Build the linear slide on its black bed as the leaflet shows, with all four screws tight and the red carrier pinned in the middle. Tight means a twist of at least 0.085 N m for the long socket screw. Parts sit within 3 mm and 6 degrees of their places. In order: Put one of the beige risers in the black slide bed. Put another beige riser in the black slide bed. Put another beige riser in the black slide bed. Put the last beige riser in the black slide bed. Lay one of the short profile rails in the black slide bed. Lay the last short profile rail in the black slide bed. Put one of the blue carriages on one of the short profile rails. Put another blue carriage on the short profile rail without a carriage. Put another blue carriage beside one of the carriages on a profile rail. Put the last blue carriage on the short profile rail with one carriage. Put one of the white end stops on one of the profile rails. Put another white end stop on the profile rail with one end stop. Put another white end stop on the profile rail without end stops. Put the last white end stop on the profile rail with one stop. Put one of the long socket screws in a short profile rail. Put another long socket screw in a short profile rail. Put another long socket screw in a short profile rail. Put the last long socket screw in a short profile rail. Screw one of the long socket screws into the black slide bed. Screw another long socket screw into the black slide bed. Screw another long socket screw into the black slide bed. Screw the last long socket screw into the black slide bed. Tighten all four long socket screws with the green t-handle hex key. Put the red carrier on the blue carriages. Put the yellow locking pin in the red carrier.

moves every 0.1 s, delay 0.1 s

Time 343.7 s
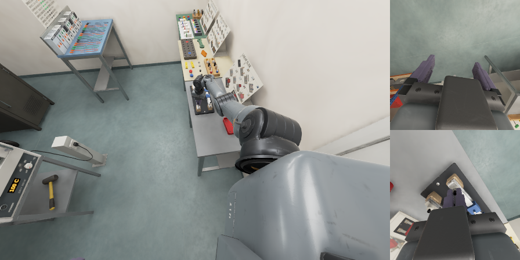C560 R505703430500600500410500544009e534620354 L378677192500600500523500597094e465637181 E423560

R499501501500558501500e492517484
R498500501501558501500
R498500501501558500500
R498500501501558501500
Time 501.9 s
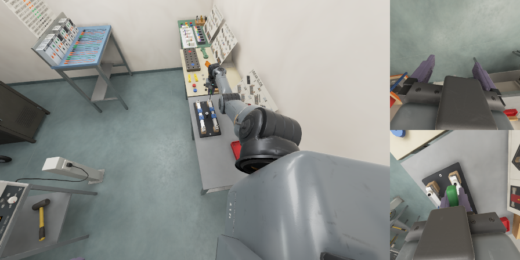C560 R529694440499600500600501493020e540622352 L382682186500600500521500598094e469642175 E423560

hold
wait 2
R500500500
R500499499502500500500
R500498499503500500500
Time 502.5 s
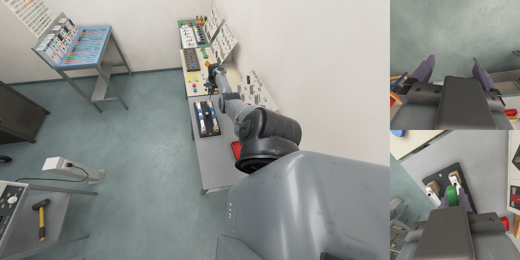C560 R529694440500600500600500493020e540622353 L382682186500600500521500598094e469642176 E423560

R500498498503500499500
hold
R500499499501500500500
hold
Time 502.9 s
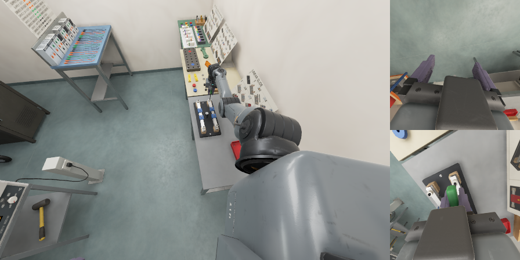C560 R529693440500600504600500493020e540627349 L382682186500600500521500598094e469642176 E423560

hold
hold
R500499501
hold
hold
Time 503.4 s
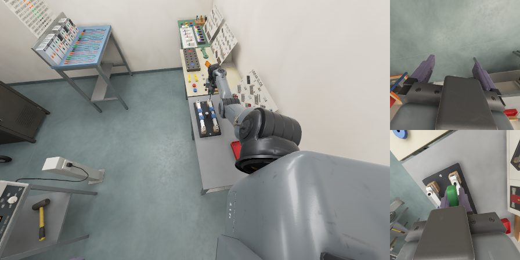C560 R529693440500600504600500493020e540627349 L382682186500600500521500598094e469642176 E423560

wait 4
R499500500
hold
hold
R500500499
hold
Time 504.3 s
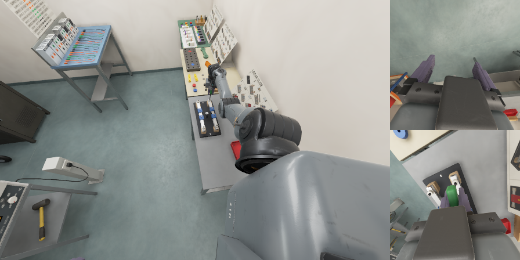C560 R529693440500600504600500493020e540627349 L382682186500600500521500598094e469642176 E423560

hold
hold
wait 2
R500502501
R500503501
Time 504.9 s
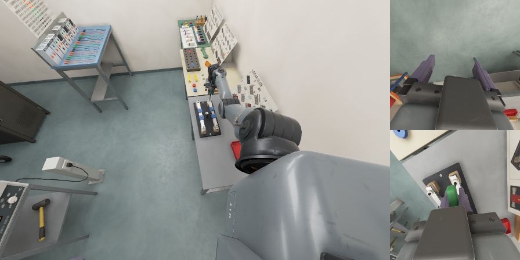C560 R529693439500600504600500493020e540627349 L382682186500600500521500598094e469642176 E423560

R500502500
R500503499
R500504499
hold
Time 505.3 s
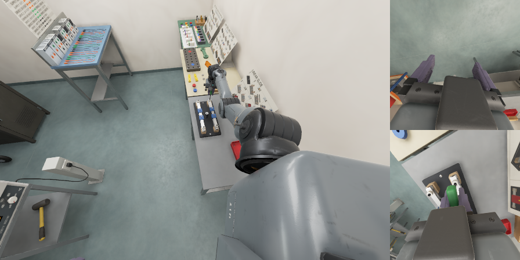C560 R529694440500600505600500493020e540627349 L382682186500600500521500598094e469642176 E423560

hold
R500500499
hold
hold
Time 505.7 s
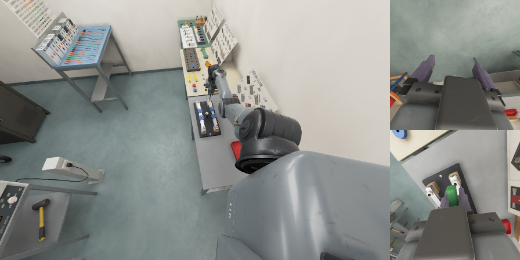C560 R529694440500600505600500493020e540627349 L382682186500600500521500598094e469642175 E423560

hold
hold
R500500500
hold
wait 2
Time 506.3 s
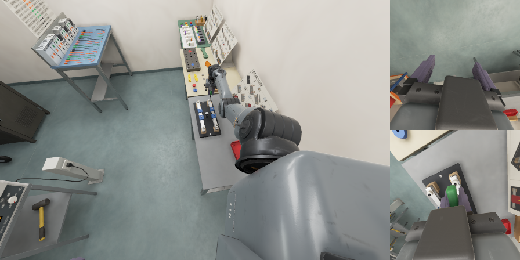C560 R529694440500600505600500493020e540627349 L382682186500600500521500598094e469642176 E423560

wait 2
R500501500
R500502500
R500503500
R500503499501502500500
R500503499501505500500
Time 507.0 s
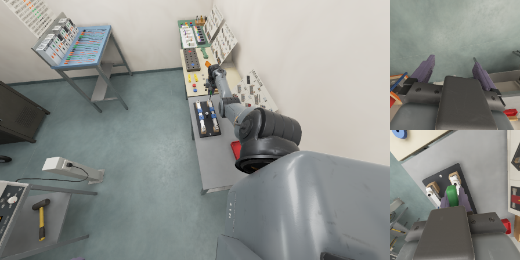C560 R529694440500600505600500492020e540627349 L382682186500600500521500598094e469642175 E423560

R500503499500507500500
R500502499500508500500
R500502499500508500500
R500502499500508500500
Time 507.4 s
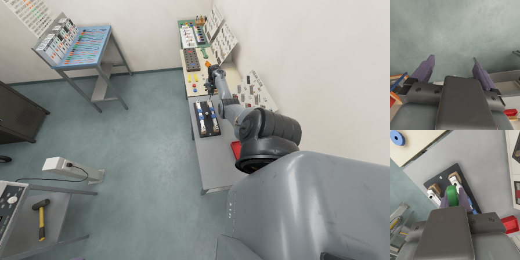C560 R529695440501600505598500480020e540628348 L382682186500600500521500598094e469642175 E423560

R500501500499508500500
R500501500499508500500
R500500499501497500500
hold
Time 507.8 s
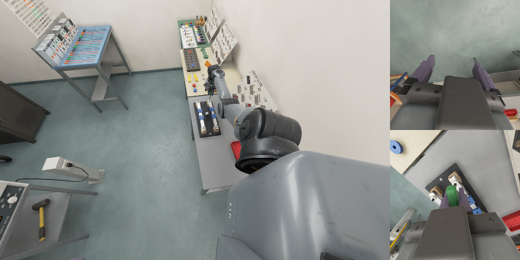C560 R529695440501600505597500475020e539628348 L382682186500600500521500598094e469642175 E423560

hold
R500500500499500500500
hold
R500501500
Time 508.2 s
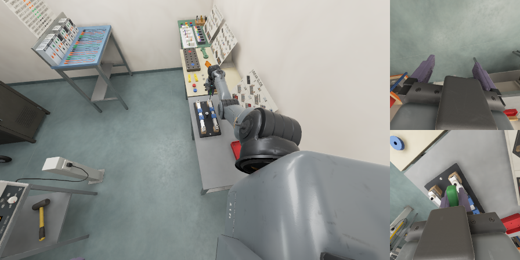C560 R529695440501600505597500477020e539628348 L382682186500600500521500598094e469642176 E423560

R500502500
R500503500
hold
R500503499
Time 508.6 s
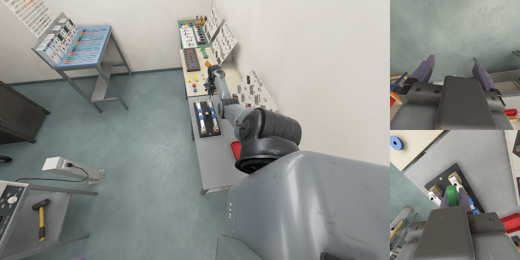C560 R529695440501600505597500477020e539627349 L382682186500600500521500598094e469642175 E423560

hold
R500502499
hold
hold
R500503499
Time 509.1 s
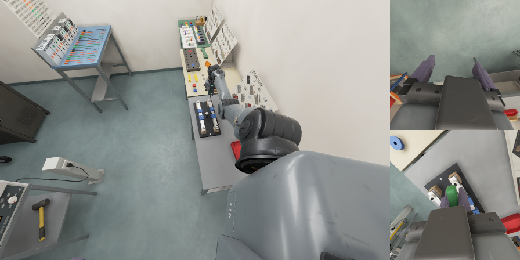C560 R529695440501600505597500477020e539628348 L382682186500600500521500598094e469642175 E423560

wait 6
R500502499500504500500
R500502499500511500500
R500503499500516500500
R500503498500518500500
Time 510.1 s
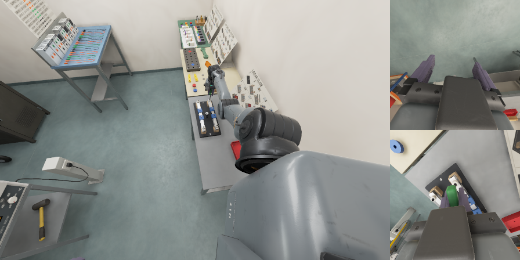C560 R529695440501600505595500469020e539628348 L382682186500600500521500598094e469642175 E423560

R500503498500518500500
R500503498500519501500
R500500499500494500500
hold
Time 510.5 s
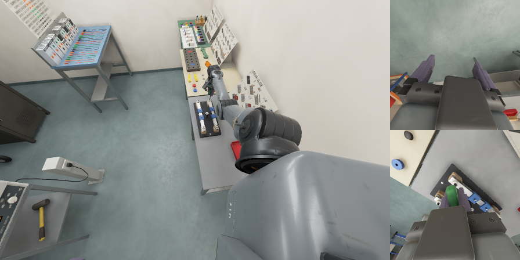C560 R529695440502600505585501447020e538628347 L382682186500600500521500598094e469642175 E423560

hold
hold
hold
R500500500500502500505
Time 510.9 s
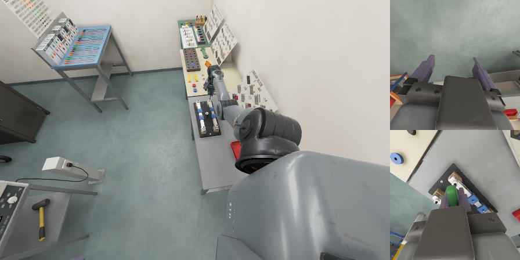C560 R529695440502600505590500456020e538629347 L382682186500600500521500598094e469642176 E423560

R500500500500504500500
R500500500500505500500
R500500500500505500500
R500500500500505500500
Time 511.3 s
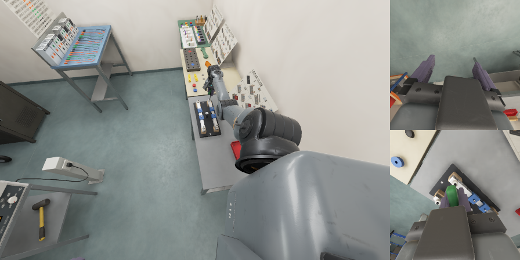C560 R529695440502600505587501450020e538629347 L382682186500600500521500598094e469642176 E423560

R501500500500505501500
R501500500500505501500
R500500500500505500500
R500500500500505500500
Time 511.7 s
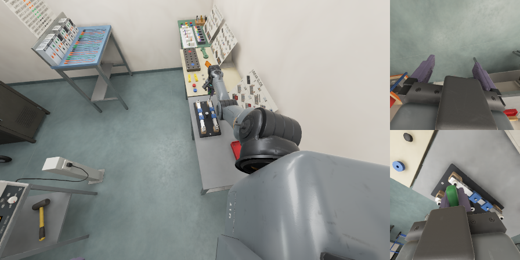C560 R530695440502600505583501445020e538628347 L382682186500600500521500598094e469642176 E423560

R500500500500506500500
R500500500500507500500
R500500500500506500500
hold
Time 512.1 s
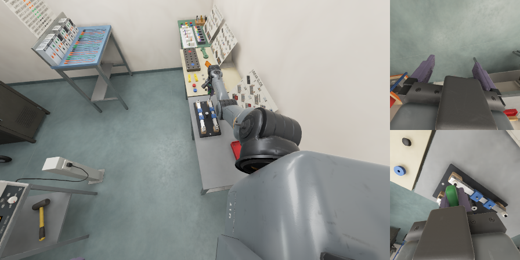C560 R530695440502600505579501438020e537628348 L382682186500600500521500598094e469642176 E423560

hold
R500500499501505500500
R500500499501507500500
R500500500500508500500
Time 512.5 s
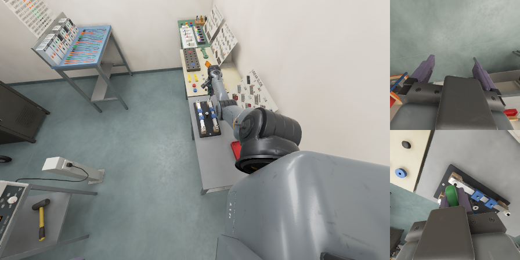C560 R530695440502600505576502435021e537629347 L382682186500600500521500598094e469642176 E423560

R501500500500507501505
R501500500500505501500
hold
hold
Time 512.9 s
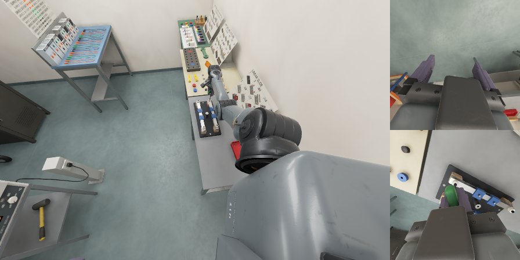C560 R530695440502600505571502430021e537628347 L382682186500600500521500598094e469642176 E423560

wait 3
R500500500500499500490
R500500500500496500500
R500500500500495500500
R500500500500495500500
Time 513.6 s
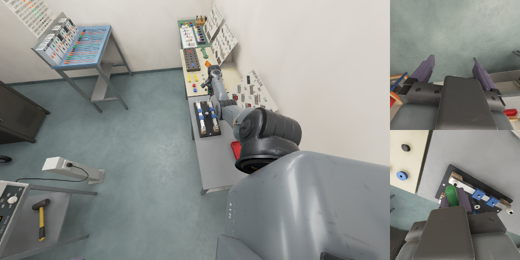C560 R530695440502600505574502433020e537628347 L382682186500600500521500598094e469642176 E423560

hold
R500500500500499500500
hold
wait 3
R500498500500499500500
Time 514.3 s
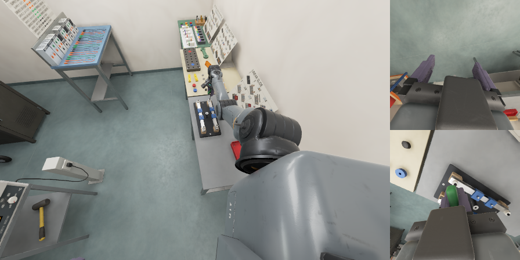C560 R530695440501600505577502436020e537629347 L382682186500600500521500598094e469642176 E423560

R500495500
R499488500
R497483498500498500500
R490487494500489500500
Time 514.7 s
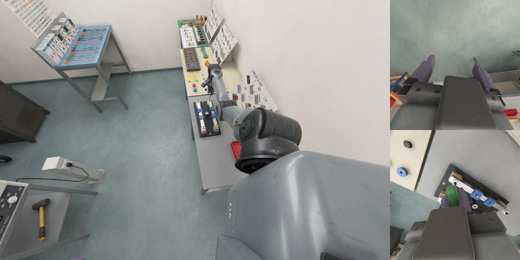C560 R529691440501600505578502437020e537629347 L382682186500600500521500598094e469642176 E423560

R482496489499478499500
R475499486499471499500
R472498485500468500500
R472498484499467500500
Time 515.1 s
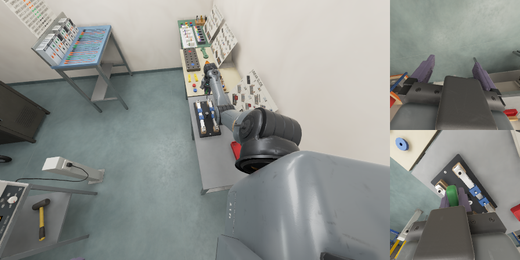C560 R519689434501600506597501474020e534634341 L382682186500600500521500598094e469642176 E423560

R473499484499468500500
R476499487499472500500
R481499490499477500500
R486499492500484500500
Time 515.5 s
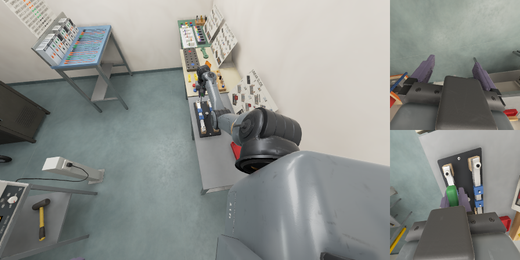C560 R509688428499600504598500517020e531636338 L382682186500600500521500598094e469642176 E423560

R491499495500490500500
hold
R499500500500499500500
R500500500
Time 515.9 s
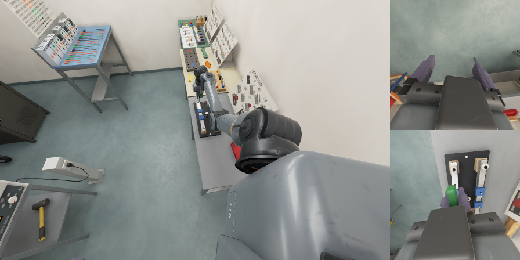C560 R506688426499600504596500526020e530637338 L382682186500600500521500598094e469642176 E423560

hold
B500501500
B497507500
B493518500
B488531500
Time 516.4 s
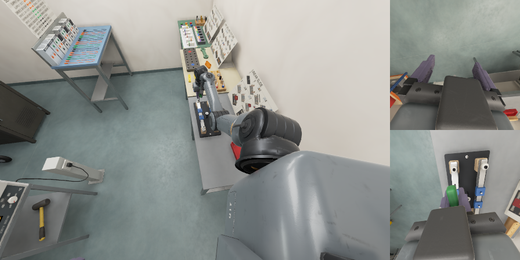C560 R506688426499600504596500526020e530637337 L382682185500600500521500598094e469642175 E423560

B484542501
B480550501
B478555501
B478556501
